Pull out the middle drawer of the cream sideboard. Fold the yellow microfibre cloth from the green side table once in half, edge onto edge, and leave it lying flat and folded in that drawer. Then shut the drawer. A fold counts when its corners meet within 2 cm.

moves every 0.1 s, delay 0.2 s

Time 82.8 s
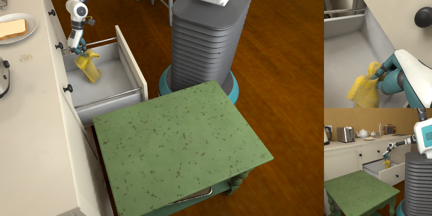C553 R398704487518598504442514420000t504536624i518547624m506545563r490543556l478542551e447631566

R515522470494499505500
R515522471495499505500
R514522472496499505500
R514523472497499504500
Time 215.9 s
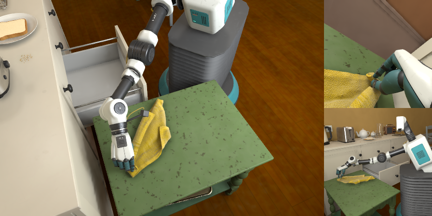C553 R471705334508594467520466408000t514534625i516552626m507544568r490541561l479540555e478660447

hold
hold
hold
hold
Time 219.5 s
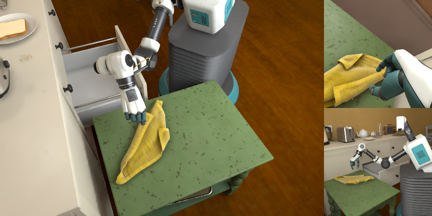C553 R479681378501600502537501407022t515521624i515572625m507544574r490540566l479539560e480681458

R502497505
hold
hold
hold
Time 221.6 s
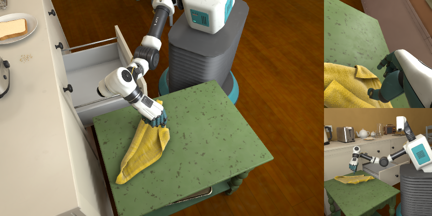C553 R494689372507598483596489476034t515514624i515580625m507544574r490540566l479539560e483672451

R514519491491485496500
R511519493493489497500
R509519495494492497500
R506518497496495498500
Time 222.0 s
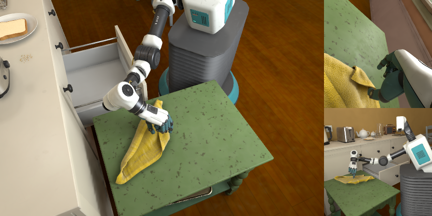C553 R500696367517595474598482500034t515514624i515580625m507544574r490540566l479539560e484669450

R503517499
R501514500500499500500
R500512501
R500508501
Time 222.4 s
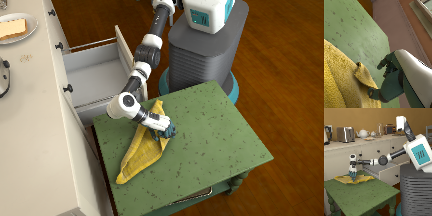C553 R502703366521593471598480507034t515514624i515580625m507544574r490540566l479539560e484669449

R500505501
R501502502
hold
hold
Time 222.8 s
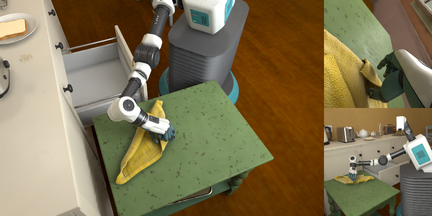C553 R501707366521593471598480507034t515514624i515580625m507544574r490540566l479539560e483669449

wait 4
R501498502t501499500
hold
hold
hold
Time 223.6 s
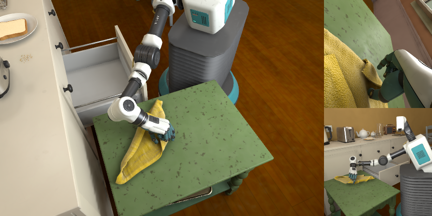C553 R502707366521593471598480507034t515513624i515580625m507544574r490540566l479539560e484669450

Rt500505500i500495500
hold
Rt500505500i500495500
Rt500504500i500496500
Rt500504500i500496500
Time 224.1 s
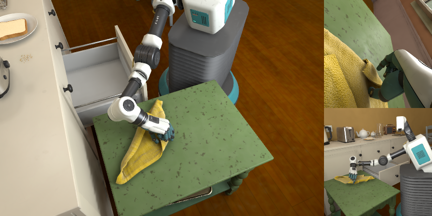C553 R501707366521593471598480507027t515517624i515576625m507544574r490540566l479539560e484669450

Rt500504500i500496500
Rt500504500i500496500
Rt500504500i500496500
Rt500504500i500496500
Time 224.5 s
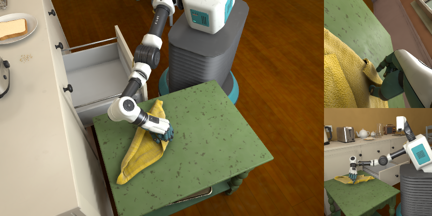C553 R501707366521593471598480507021t515522624i515571625m507544574r490540566l479539560e484669450

Rt500504500i500496500
Rt500504500i500496500
Rt500504500i500496500
Rt500504500i500496500
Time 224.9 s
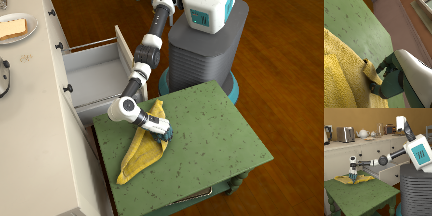C553 R501707366521593471598480507014t515526624i515566625m507544574r490540566l479539560e484669450

Rt500504500i500496500
Rt500504500i500496500
Rt500504500i500495500
Rt500505500i501495500
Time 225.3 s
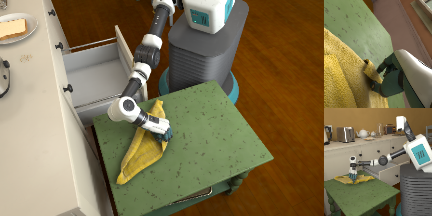C553 R501707366521593471598480507007t515531624i515562625m507544574r490540566l479539560e484669450

Rt500505500i501495500
Rt500505500i501495500
Rt500505500i500495500
Rt500505500i500495500
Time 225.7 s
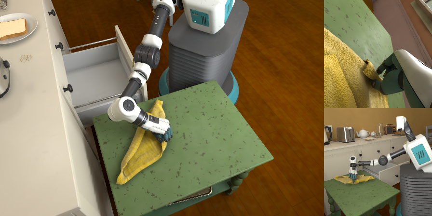C553 R501707366521593471598480507000t515536625i516556626m507544574r490540566l479539560e484669450

Rt500506500i501494499
Rt500508499i501493498
Rt500508499i501496499
Rt500508497i501491497m500500499r500500499l500500499
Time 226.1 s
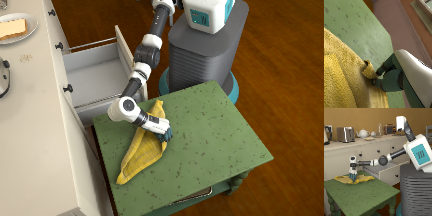C553 R501707366521593471598480507000t515538626i516555627m507544574r490540566l479539560e484669450

Rt501508497m500500497r500500497l500500498
Rl500500497
Rm500500497r500500497
Rm500500497r500501498l500501498
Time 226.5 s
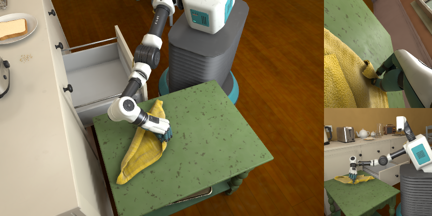C553 R501707366521593471598480507000t515538625i516555626m507544571r490540563l479539557e484669450

Rr500501498
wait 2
R502495501l501500499
R504492501
R506486501
R507481502501501501500
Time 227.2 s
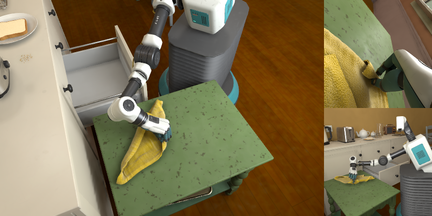C553 R502707366521593471598480507000t515538625i516555626m507544568r490541561l479540555e484669450

R509474502
R512468503502501501500
R514463503503502502500
R516460504504502503500
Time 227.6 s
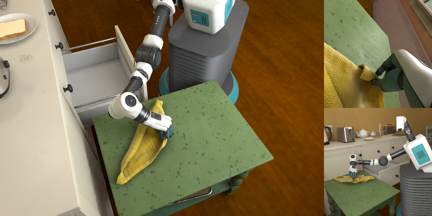C553 R504699366520594472598481506000t515538625i516555626m507544568r490541561l479540555e486669449

R517459505504503503500
R518459506504503503500
R517461506505504503500
R516464506505504503500
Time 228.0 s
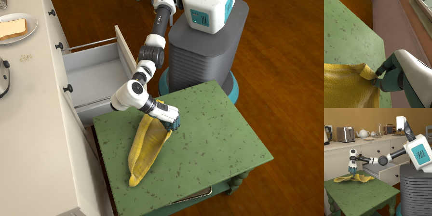C553 R510685368516596476599484502000t515538625i516555626m507544568r490541561l479540555e490667446

R513471505504503503500
R511476505503503502500
R508483503
R505489502501501501500
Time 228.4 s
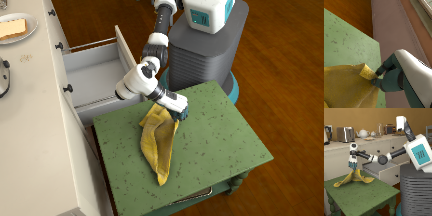C553 R515672370511598481599488497000t515538625i516554626m507544568r490541561l479540555e493662444

R502494501
hold
hold
R501499501
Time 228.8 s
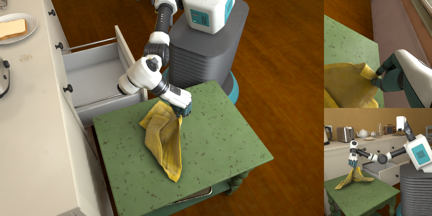C553 R516669370510598482599489495000t515538625i516554626m507544568r490541561l479540555e494661443

hold
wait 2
R503500500500500499500
R505503499500501497500
R509507498500501495500
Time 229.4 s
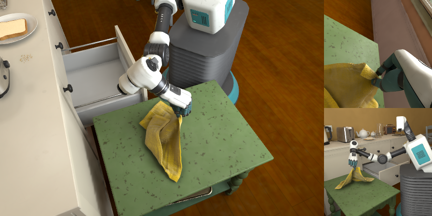C553 R516669370510598482599489495000t515538625i516554626m507544568r490541561l479540555e494661443

R512511497501501493500
R516516495501500490500
R519521493501501488500
R520524493502502487500
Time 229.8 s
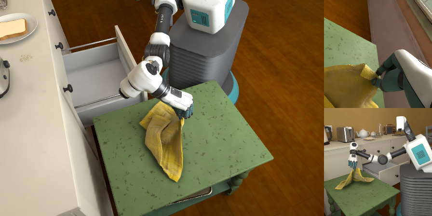C553 R520673369517597483598482494000t515538625i516555626m507544568r490541561l479540555e495664444

R520526493502503487500
R518526493502504487500
R517526493502505488500
R514526494503505490500
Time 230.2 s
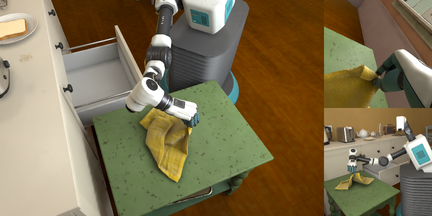C553 R528682366533593485593465491000t515538625i516555626m507544568r490541561l479540555e497668446

R513526495503505492500
R511525496502505493500
R511524496502506494500
R511524496502506496500
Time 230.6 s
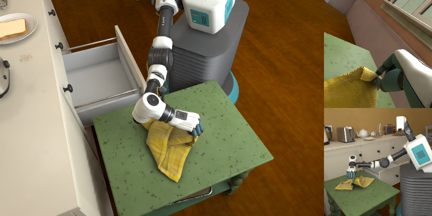C553 R534693364544589486587454483000t514538625i516555626m507544568r490541561l479540555e499672447

R512522497502505498500
R511518497501504499500
R510514498501504500500
R507509499
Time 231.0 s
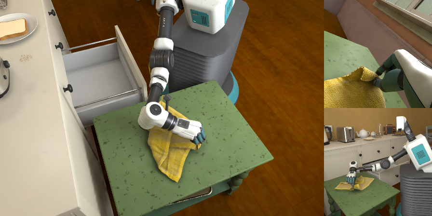C553 R538702362548587485583450476000t514538625i516555626m507544568r490541561l479540555e501674449

R505506500500502500500
hold
hold
hold
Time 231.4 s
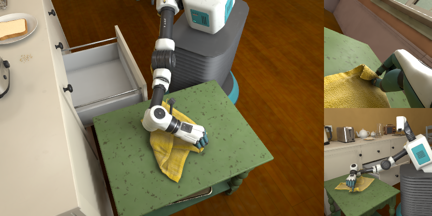C553 R540706361547587484582450472000t514538625i516555626m507544568r490541561l479540555e502675449

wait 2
Rt501506498i501493498
Rt501498499i500501500m500500502r500500502l500500502
Rt501489499i499511499m500500505r500501503l501498503
Rt501487499i499516499m500500505r500501503
Rt500488500i499513499m500500502r500500502l500499502
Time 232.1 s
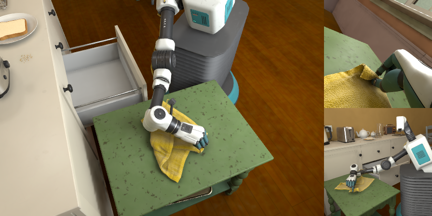C553 R540706361548587484582450472000t514537625i516555626m507544570r490541562l479540556e502675449

Rt500494500m500500502
Rr500499501l500500501
Rt500498500r500499501l500501501
hold
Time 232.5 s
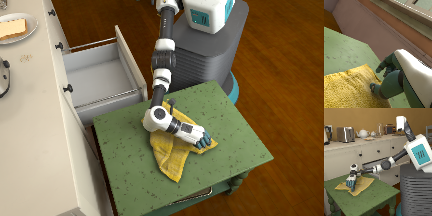C553 R540706361548587484582450472016t515526624i515570625m507544575r490541565l479539559e502675449

Rt500497500r500499501
Rt500497501
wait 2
R499496502t500489500i500507500
R497493502500501499500t500487500
R494489504501502499500t500487500
R492484505501502499500
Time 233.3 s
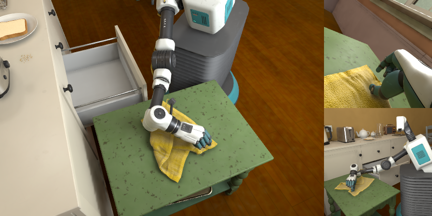C553 R540705361548586484582450472026t515518624i515575625m507544575r490540566l479539559e502676450

R488478507502503500500t500497500
R485473510502504501500t500504500
R481472514503506504500t500505500
R477472517504507506500t500505500
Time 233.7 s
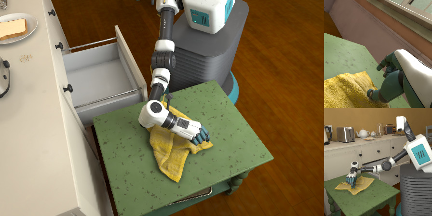C553 R535698363547587484580450467033t515512624i515577625m507544575r490540566l479539559e502679452

R473474520506509509500
R470476522507511511500
R469479524507513512500
R468481525507515512500
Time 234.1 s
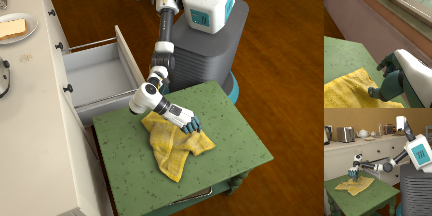C553 R524689370536592485581461455029t515516625i515577625m507544575r490540566l479539559e500684456

R467484525507516512500
R469485524507517511500
R471488523506517510500
R473489522505517509500
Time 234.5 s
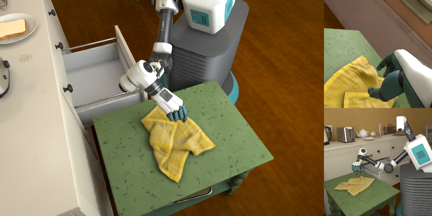C553 R511683380518598487573478436029t515517625i515577625m507544575r490540566l479539559e497688459

R476490519504516507500
R480491517504515506500
R485493514503512505500
R488494511502509504500
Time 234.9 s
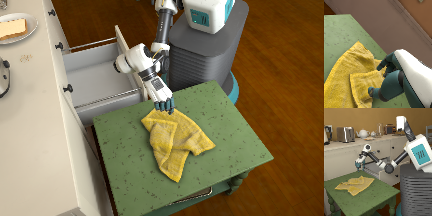C553 R500680388506599490559489420029t515517625i515577625m507544575r490540566l479539559e494690462

R493496507501505503500
R496497504501503502500
hold
hold
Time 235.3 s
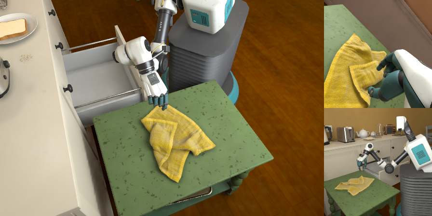C553 R496679391501600492552493415029t515517625i515577625m507544575r490540566l479539559e493690463

R501498500
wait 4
R501498499
hold
hold
hold
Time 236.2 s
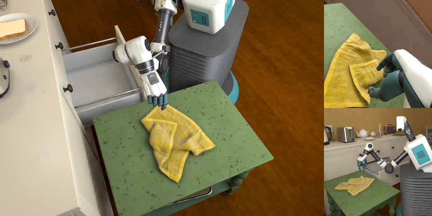C553 R496678391501600492551493415029t515517625i515577625m507544575r490540566l479539559e493690463

R501499501
R501500501
R501501500e502495507
R501500500e503490512
Re505484516
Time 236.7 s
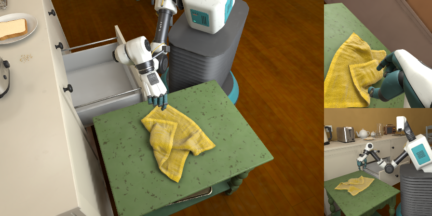C553 R496679391501600493551493415029t515517625i515577625m507544575r490540566l479539559e493690463

Re505484518
Re505482518
Re505480518
R501500500e505480516
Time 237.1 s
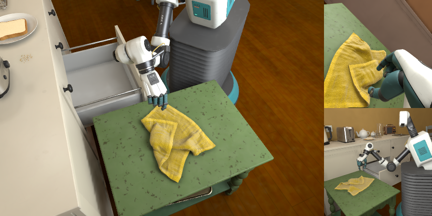C553 R496678391501600492552493415029t515517625i515577625m507544575r490540566l479539559e495683469

R501499501e504481514
R501499501e503485511
R501497500e501489507
Re500494503
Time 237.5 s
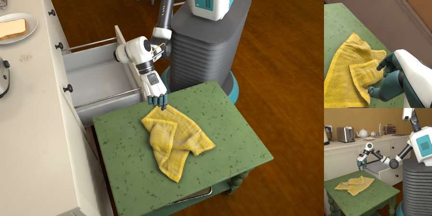C553 R496679391501600493552493415029t515517625i515577625m507544575r490540566l479539559e497676475

R501498500
hold
hold
hold
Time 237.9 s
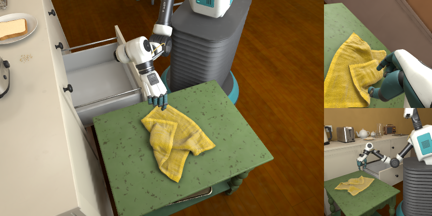C553 R496679391501600493551493415029t515517625i515577625m507544575r490540566l479539559e497675476

R502501500500502497500
R502506499499505494500
R502513497499508491500
R502516496499510488500
R502519496499512486500
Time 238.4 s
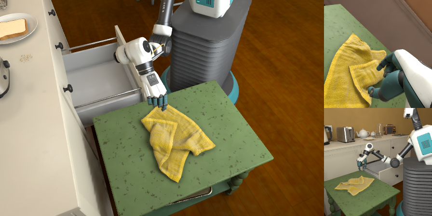C553 R497681390505600492548490413029t515517625i515577625m507544575r490540566l479539559e497677478

R503521496499513485500
R503522496500513484500
R503522497500513484500
R502522498500512485500
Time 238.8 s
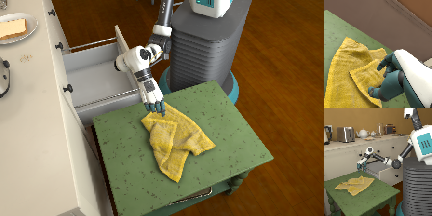C553 R498689388523597489531482406029t515517625i515577625m507544575r490540566l479539559e497680484

R502521498500512487500
R502520498500509489500
R502519499500507492500
R501517500499504495500
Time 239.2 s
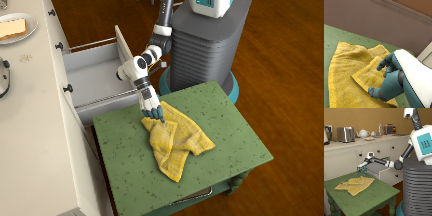C553 R499697387539591485511479403029t515517625i515577625m507544575r490540566l479539559e498684489

R501516501
R501516501
R500514501500500502500
R496508507
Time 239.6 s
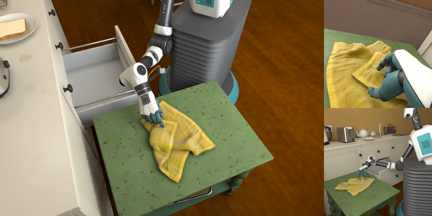C553 R499705387544588482505478403029t515517625i515577625m507544575r490540566l479539559e498685492

R491502514
R486501519
R485500521500499500500t498497500
R486500520
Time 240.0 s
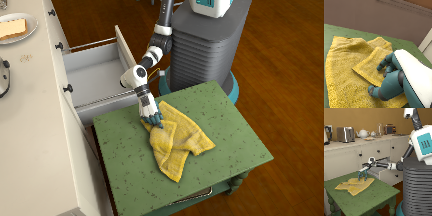C553 R497708390543589482505478403026t517519624i515577625m507544575r490540566l479539559e497686495

R488499518t497496500
R492497511t497495500
R497495506t496495500
Rt497495500
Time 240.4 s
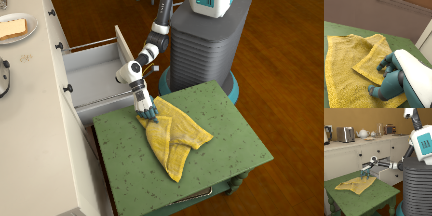C553 R492708397543588482506478403026t516519624i515577625m507544575r490540566l479539559e493687501

R501497501
hold
Rt499499501
Rt500500501
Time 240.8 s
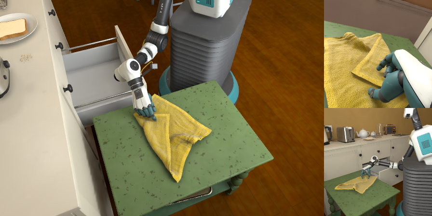C553 R491707397543589482506478403031t514514624i515577625m507544575r490540566l479539559e492687501

R504496500t501503500i500498500m500500499
R509491499502499501500t501505499i500495499m500500497r500501498l500500498
R514489498505497501500t501504499i500498500m500500499r500501500l500499500
R516492496510494502500t501505500i500497500m500500498r500501498l500500499
R516498496512492502500t501499501i500502501m499500502r500500501l500500501
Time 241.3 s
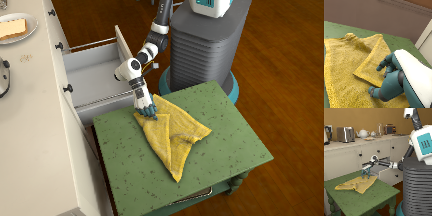C553 R494705397543589486508481402025t514519624i515573625m507544573r491540565l479539558e494687499

R514502496512492502500
R510505497509494502500t500498500i500502500m500500502
R506508498
R503508500502499501500
